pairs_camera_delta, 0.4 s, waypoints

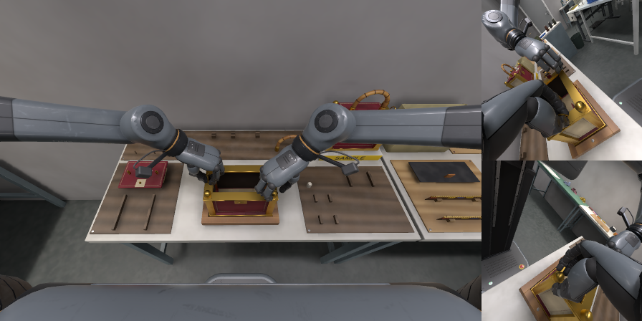R 93 82 523, 0 58 82, -92 31 -22, 25, tips 17 26 124, 25 67 124, 6 68 125, -13 40 66. L -88 52 547, 0 57 82, -100 0 0, 0, tips 17 -37 123, 24 -52 124, 6 -53 124, -14 -43 56. Base. Head 0 55. Camera 1404, 0 -57 -82

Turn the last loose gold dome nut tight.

R: position x=-1 y=+1 z=+2 rotation rx=+0.1 ry=+0.5 rz=+0.7 grip=-12 thumb thumb_x=+0 thumb_y=+6 thumb_z=+0 index index_x=+0 index_y=-6 index_z=+0 middle middle_x=+0 middle_y=-7 middle_z=+0 ring ring_x=+0 ring_y=+0 ring_z=+0 | L: position x=-1 y=+2 z=+5 rotation rx=-0.2 ry=-0.2 rz=-0.2 thumb thumb_x=+8 thumb_y=-37 thumb_z=-20 index index_x=-2 index_y=+20 index_z=-11 middle middle_x=+0 middle_y=+18 middle_z=-10 ring ring_x=+0 ring_y=+0 ring_z=+0 | base forward=+0 left=+0 turn_left=+0.0 | head pan=+0.1 tilt=+0.0
